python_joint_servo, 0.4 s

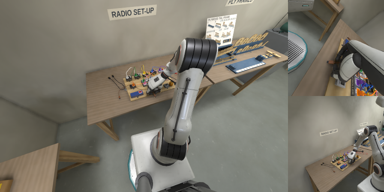R joints 25 27 109 -121 -78 61, 506 -79 13, 5 0 -100, -5 100 0, 7, tips 24 46 155, 25 87 157, 9 62 105, -14 57 94, -31 57 83. Torso joints 508. Base. Camera 12 138 715, 57 -14 -81, -25 -97 0
arm.servo_j([0.429, 0.472, 1.909, -2.110, -1.355, 1.069])
arm.gripper.move(0.007)
arm.move_thumb(0.024, 0.046, 0.155)
arm.move_index(0.025, 0.087, 0.157)
arm.move_middle(0.009, 0.062, 0.105)
arm.move_ring(-0.014, 0.057, 0.094)
arm.move_little(-0.031, 0.057, 0.083)
torso.move(0.508)
base.move(0.000, 0.000, 0.000)

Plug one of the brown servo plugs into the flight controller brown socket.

arm.servo_j([0.361, 0.586, 1.748, -2.217, -1.573, 1.262])
arm.gripper.move(0.009)
arm.move_thumb(0.024, 0.045, 0.155)
arm.move_index(0.024, 0.089, 0.157)
arm.move_ring(-0.014, 0.058, 0.093)
arm.move_little(-0.030, 0.056, 0.084)
